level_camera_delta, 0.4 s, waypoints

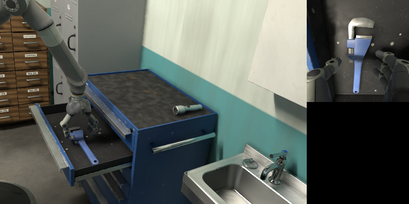R -278 776 1230, 5 100 -3, 84 -2 54, 96, tips 0 -61 176, 30 59 178, 0 59 178, -30 59 178. Camera 1603, 5 42 90, 99 -11 0

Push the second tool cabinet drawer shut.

R472430459504500497499t500500500i500499500m500500500r500500500
